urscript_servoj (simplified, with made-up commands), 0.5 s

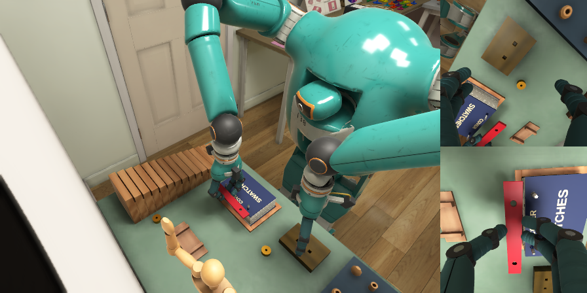R joints 126 33 -128 103 -66 40 74, 426 -58 851, 0 0 -100, -100 0 0, 18, tips 0 -17 146, 12 18 146, -12 17 147. L joints 127 56 -126 125 -81 47 116, 366 154 891, -1 0 -100, 82 57 -1, 113, tips 0 66 145, 12 -64 147, -12 -65 146. Torso joints 464. Base. Camera 728 307 1472, -45 -58 -68, -78 62 -1
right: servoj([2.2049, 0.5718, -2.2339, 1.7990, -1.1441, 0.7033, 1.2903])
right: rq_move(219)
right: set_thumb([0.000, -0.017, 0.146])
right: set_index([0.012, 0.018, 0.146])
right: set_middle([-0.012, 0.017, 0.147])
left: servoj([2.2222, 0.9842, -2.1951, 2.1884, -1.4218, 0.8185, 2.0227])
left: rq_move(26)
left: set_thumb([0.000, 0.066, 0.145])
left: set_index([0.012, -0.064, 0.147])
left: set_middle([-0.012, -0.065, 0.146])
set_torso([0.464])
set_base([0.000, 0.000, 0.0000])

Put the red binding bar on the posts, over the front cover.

right: servoj([2.2121, 0.5734, -2.2400, 1.8266, -1.1557, 0.6885, 1.3087])
right: rq_move(248)
right: set_thumb([0.000, -0.010, 0.143])
right: set_index([0.012, 0.014, 0.145])
right: set_middle([-0.012, 0.011, 0.145])
left: servoj([2.2223, 0.9806, -2.1963, 2.1878, -1.4224, 0.8202, 2.0223])
left: rq_move(28)
left: set_thumb([0.000, 0.063, 0.145])
left: set_index([0.012, -0.063, 0.147])
left: set_middle([-0.012, -0.062, 0.146])
